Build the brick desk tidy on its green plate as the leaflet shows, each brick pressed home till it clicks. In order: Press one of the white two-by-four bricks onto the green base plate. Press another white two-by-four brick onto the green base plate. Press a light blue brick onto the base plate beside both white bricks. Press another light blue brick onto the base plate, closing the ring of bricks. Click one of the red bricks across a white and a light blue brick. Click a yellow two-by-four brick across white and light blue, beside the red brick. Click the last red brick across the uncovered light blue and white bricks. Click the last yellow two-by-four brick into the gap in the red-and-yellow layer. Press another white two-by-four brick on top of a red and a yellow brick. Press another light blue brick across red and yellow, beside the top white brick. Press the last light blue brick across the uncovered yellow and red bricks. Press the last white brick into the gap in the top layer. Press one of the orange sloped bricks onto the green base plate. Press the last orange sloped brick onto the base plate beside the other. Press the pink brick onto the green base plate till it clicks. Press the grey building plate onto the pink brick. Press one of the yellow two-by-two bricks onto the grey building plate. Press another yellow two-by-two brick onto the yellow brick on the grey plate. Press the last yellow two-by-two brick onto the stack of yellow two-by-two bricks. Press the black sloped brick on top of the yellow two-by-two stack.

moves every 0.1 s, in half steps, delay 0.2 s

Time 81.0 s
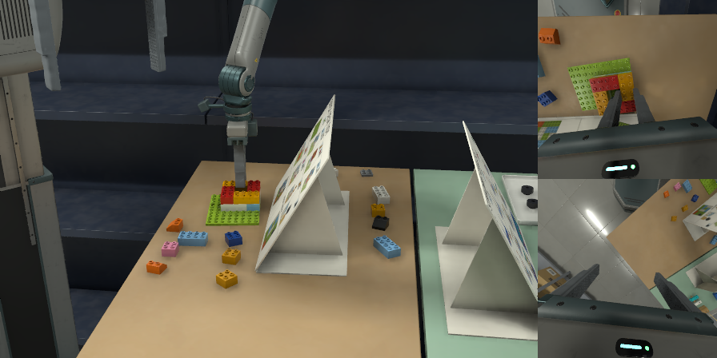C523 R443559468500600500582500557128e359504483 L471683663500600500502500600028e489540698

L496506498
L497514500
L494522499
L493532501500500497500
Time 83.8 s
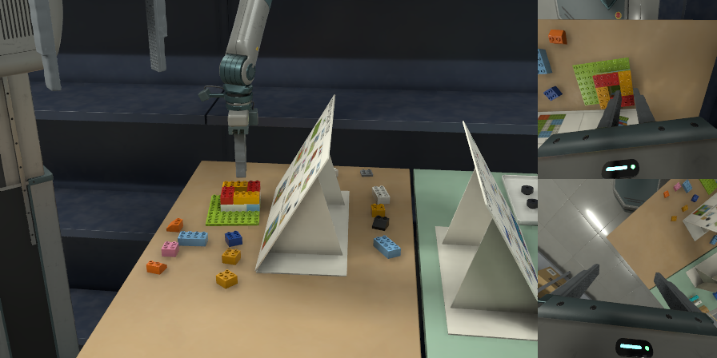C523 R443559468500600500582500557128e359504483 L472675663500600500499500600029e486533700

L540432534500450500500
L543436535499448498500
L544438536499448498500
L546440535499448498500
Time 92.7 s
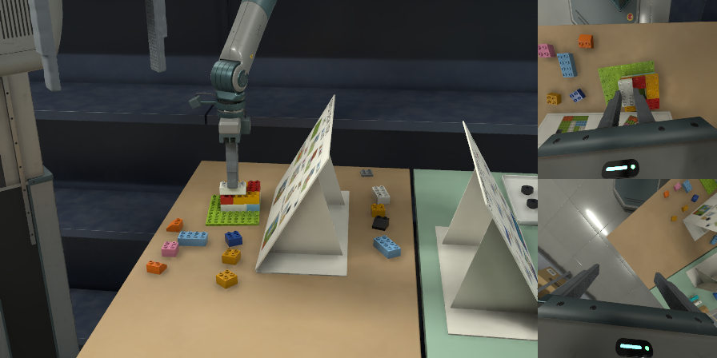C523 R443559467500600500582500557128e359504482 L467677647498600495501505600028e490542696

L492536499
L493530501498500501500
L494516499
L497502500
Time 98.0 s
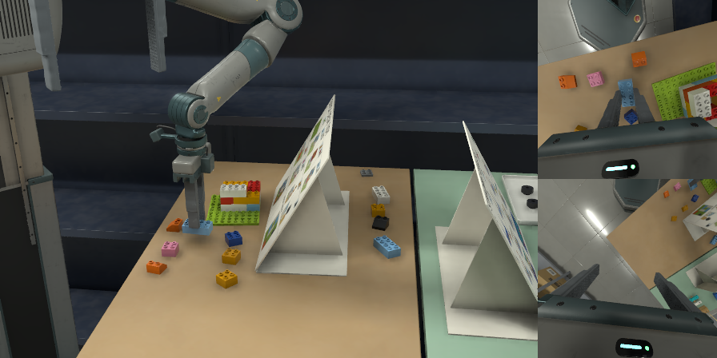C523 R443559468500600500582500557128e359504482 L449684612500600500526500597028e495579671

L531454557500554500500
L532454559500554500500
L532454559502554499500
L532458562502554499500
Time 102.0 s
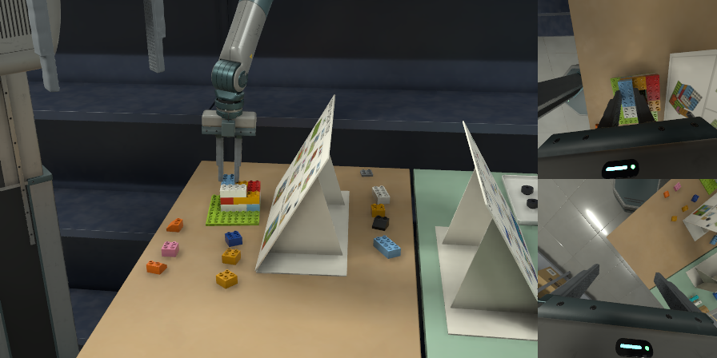C523 R443559467500600500582500557128e360504483 L464679659494600501600506499028e489540697

hold
hold
hold
L498498501500500500510
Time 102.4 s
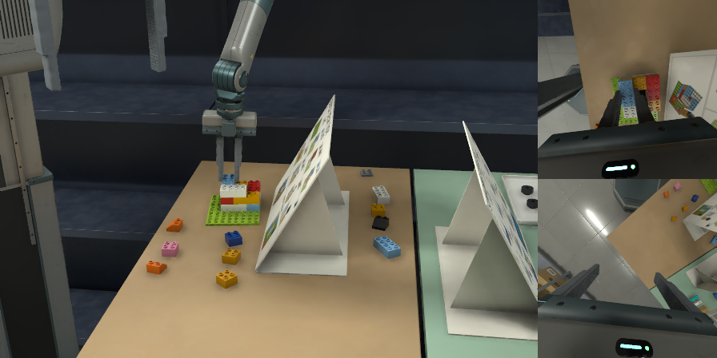C523 R443559468500600500582500557128e359504482 L464679659494600501600506499028e489540697

L498496501
hold
L497494500
L496492501
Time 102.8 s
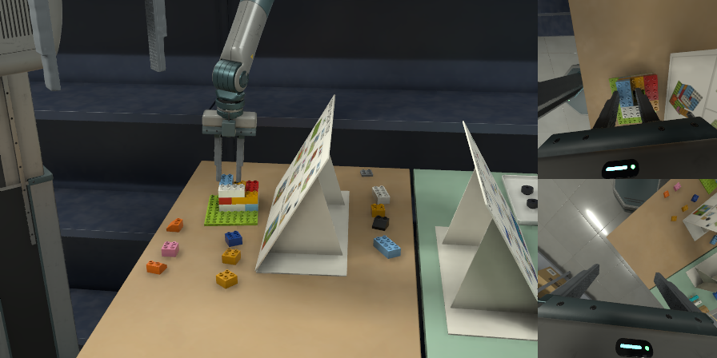C523 R443559467500600500582500557128e359504482 L464679659494600501600506499038e489539697

L497488500499500498493
L497474500
L500456497
L513428482500498500500
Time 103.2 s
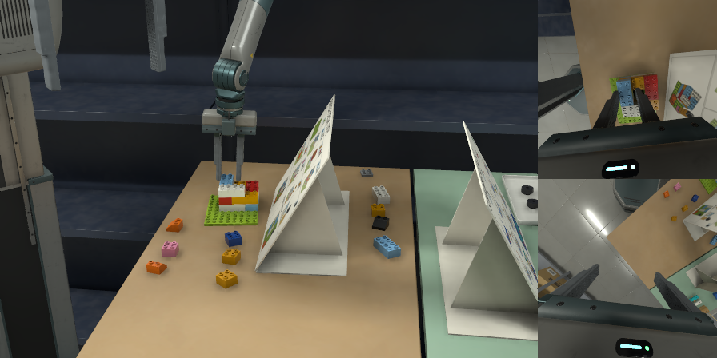C523 R443559468500600500582500557128e359504482 L464678659494600501600506499033e488539698

L530408461500496500500
L549396440500492500500
L562396427502492499500
L571398420499490498500
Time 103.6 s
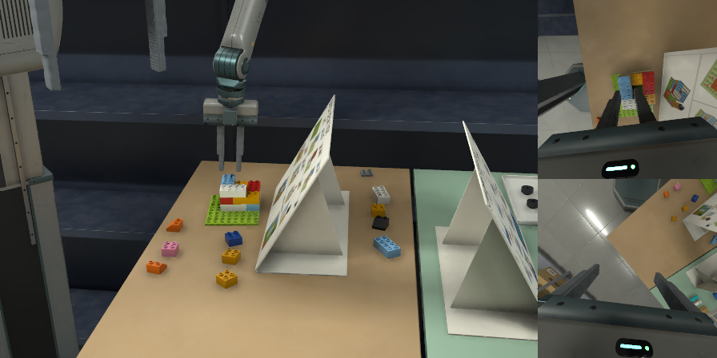C523 R443559468500600500582500557128e359504482 L466670657494600501600506500031e486531700

L577400417499490498500
L583400421499490498500e491484508
L585400424499490498500e494500505
L589398429499490498500e497504505
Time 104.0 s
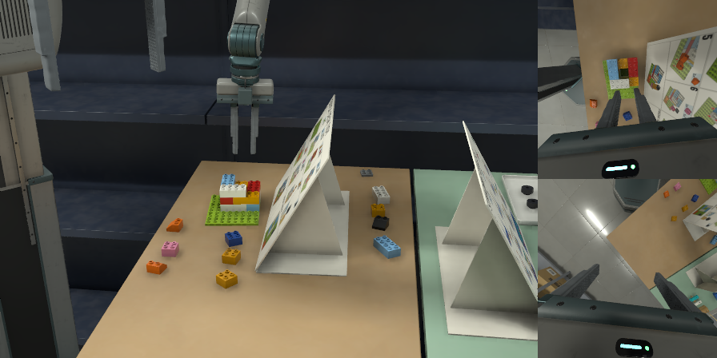C523 R443559467500600500582500557128e359504482 L477654645495600501600505505031e484523702

L591396435499490498500
L595396439500490497500
L597398442500490497500
L602402449500490497500
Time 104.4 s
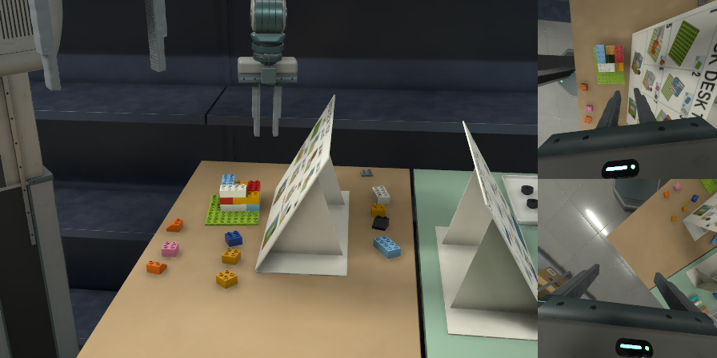C523 R443559468500600500582500557128e359504482 L491638633496600500599504510031e483522703

L609408454499490498500
L620420460499490498500
L626438465500490500500
L631472469500490497500
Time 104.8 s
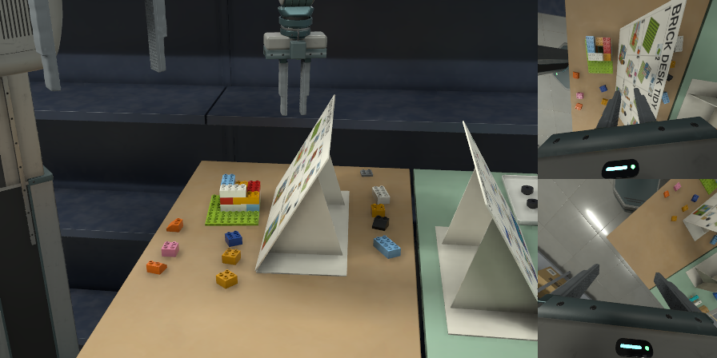C523 R443559467500600500582500557128e359504482 L506623624497600500599503515031e485525701

L633508470500490497500
L620552470500490497500
L604586470502490496500
L583614469502490496500
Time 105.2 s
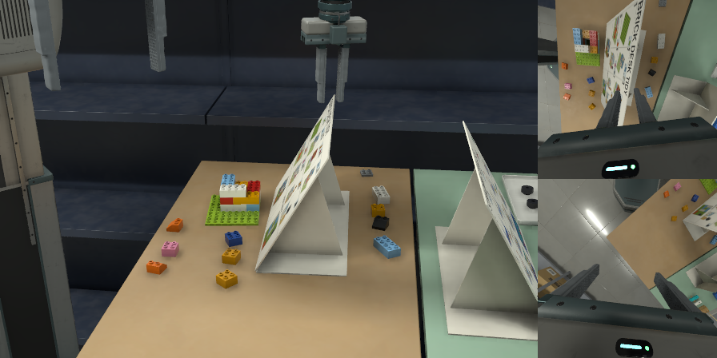C523 R443559468500600500582500557128e359504482 L527617619496600499598504520031e491534694

L567628469502490496500
L555636466502490496500
L545640464501490494500
L536644461501490494500
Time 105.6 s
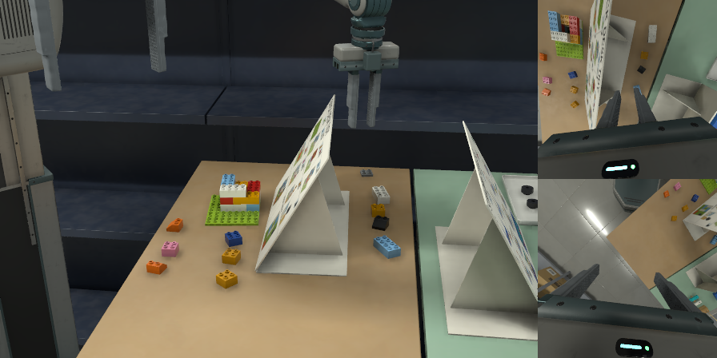C523 R443559467500600500582500557128e359504482 L542631613496600499597504526031e497548684

L530646461501490494500e513590423
L525646457501490494500
L520646458502490496500
L517642458501490494500
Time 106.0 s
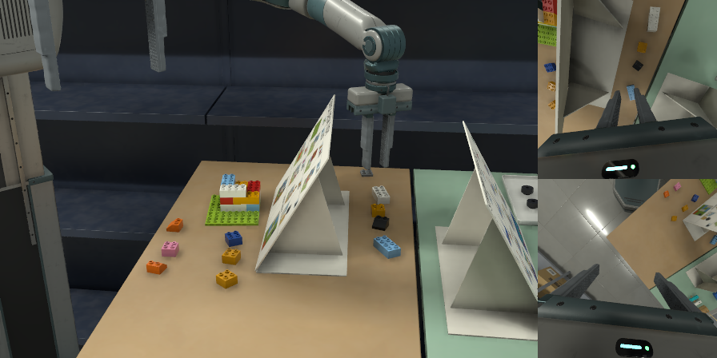C523 R443559467500600500582500557128e359504482 L549653607497600499595503531031e499563673

L513634462501490494500
L509612470
L504588479502494496500
L500564490
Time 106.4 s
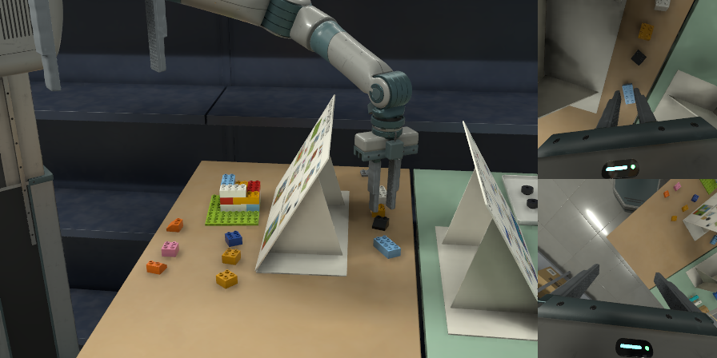C523 R443559467500600500582500557128e359504482 L552675600498600499593502536031e500576660

L497546497
L498532501
L498522501
L497512500
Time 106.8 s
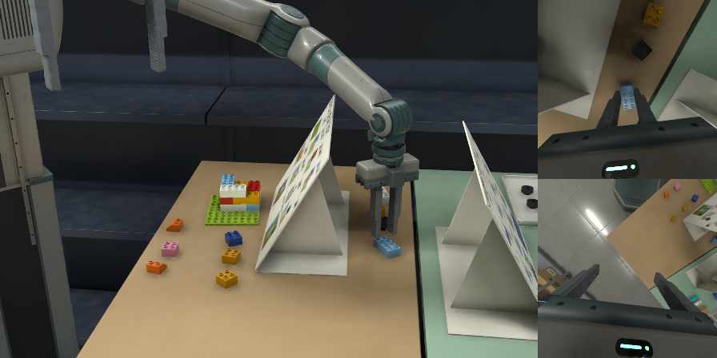C523 R443559467500600500582500557128e359504482 L553688597499600500592501539031e498584653

L497506500
hold
hold
hold
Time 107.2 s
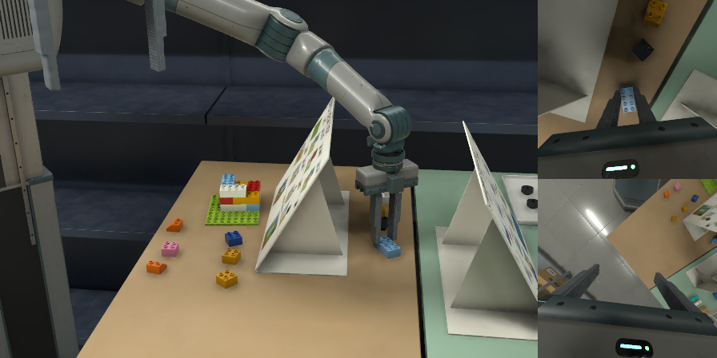C523 R443559468500600500582500557128e359504482 L553690598500600500592500539031e498586651

L497502500500500500469
hold
L496504501
hold
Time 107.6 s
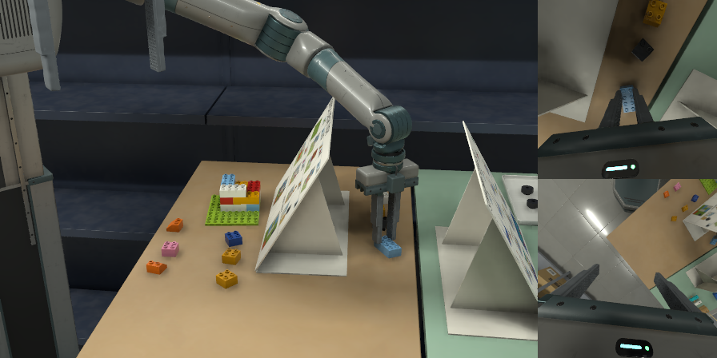C523 R443559468500600500582500557128e359504482 L553690598500600500592500539025e498586651

L495492504
L495470507500502500500
L494436512500504500500
L494398518499506498500
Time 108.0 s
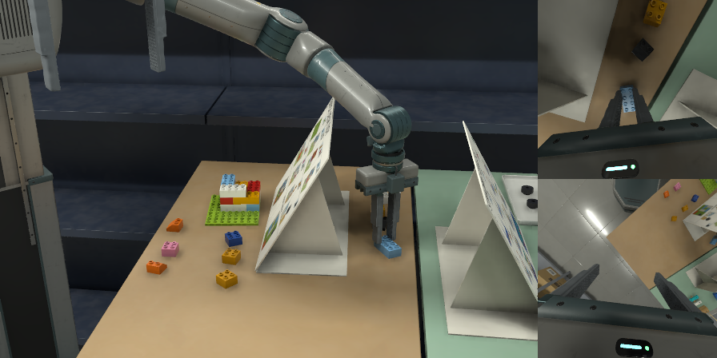C523 R443559467500600500582500557128e359504482 L553690598500600500592500539025e498586651

L490372526500508500500
L485360533498510501500
L482356535498510501500e509414565
L479356538498512501500
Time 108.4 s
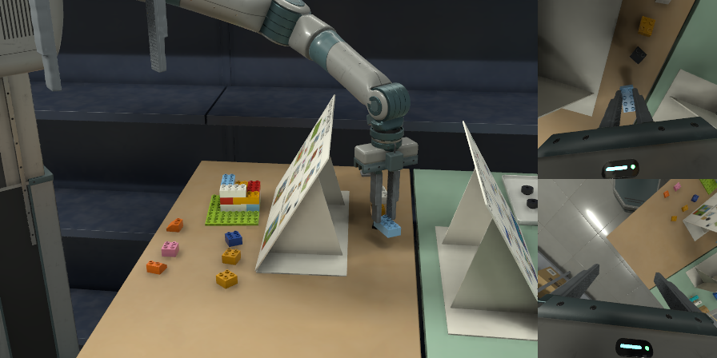C523 R443559468500600500582500557128e359504482 L553676600501600500593499536025e499579659

L471358541501512502500
L464360542501510502500
L457360542501510502500
L450362543501510502500
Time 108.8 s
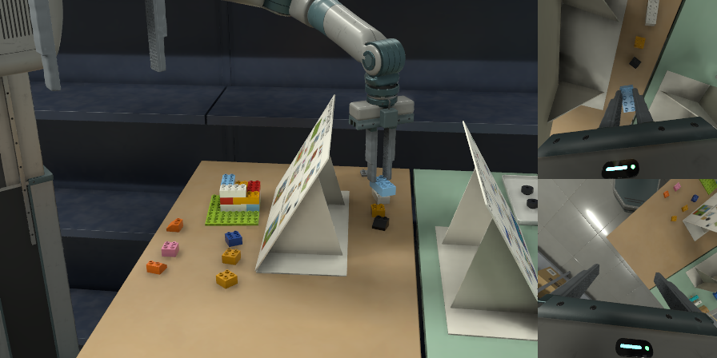C523 R443559467500600500582500557128e359504482 L550654606501600500595499530025e500564671

L441366545500510503500
L431372545500512503500
L417384546500512503500
L403400545500512503500
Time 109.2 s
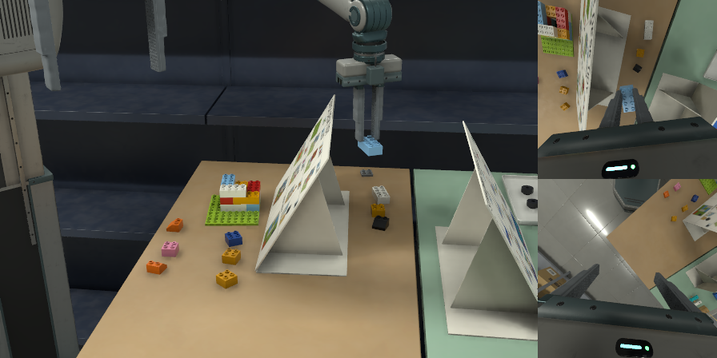C523 R443559468500600500582500557128e359504482 L543633613501600500597499525025e497550682

L387432545500510503500
L377472542500510503500
L373516540501510502500e461438544
L379554538500510503500e469458532
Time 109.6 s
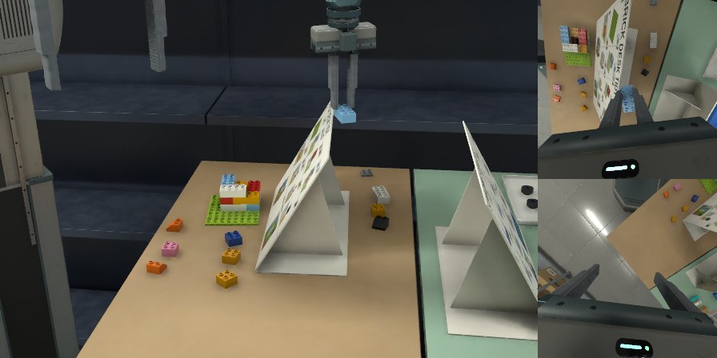C523 R443559468500600500582500557128e359504482 L529619620501600500598499519025e491535694

L388582539500510503500e479476522
L399598540498510501500
L405604545498510501500
L411608549500512500500
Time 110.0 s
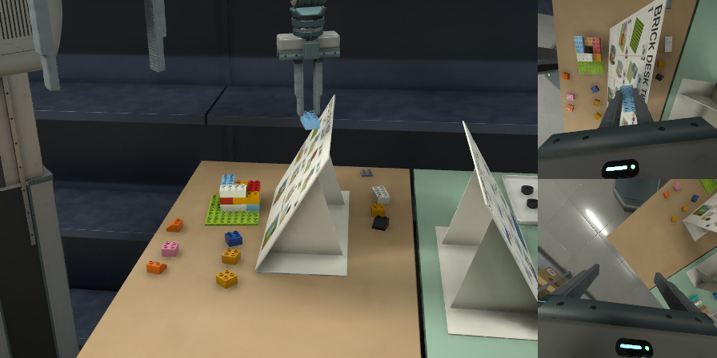C523 R443559467500600500582500557128e359504482 L511627626500600500599500514025e485526700

L415608553500512500500
L418608561500512500500
L420604567500510500500
L424602574500510500500
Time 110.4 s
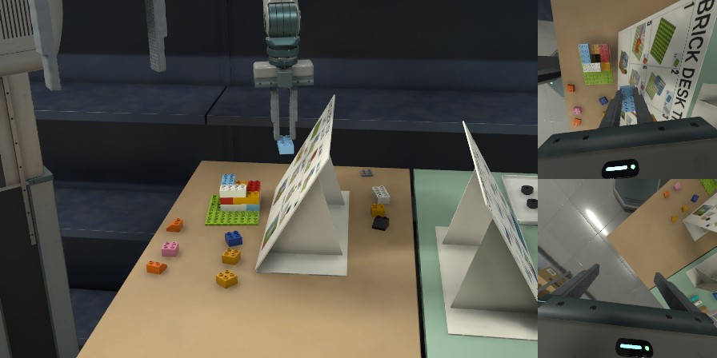C523 R443559468500600500582500557128e359504482 L498645634500600500600500508025e485525701

L426596577500510500500
L430592579500510500500
L440580572500510500500
L454566558
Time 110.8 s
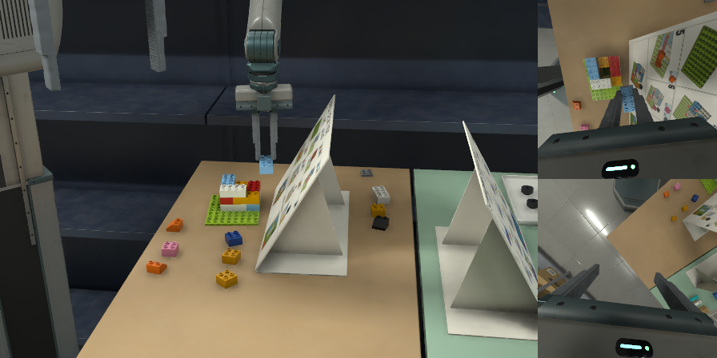C523 R443559467500600500582500557128e359504482 L488659644500600500600500503025e486527700

L469546538500506500500
L483526521
hold
hold
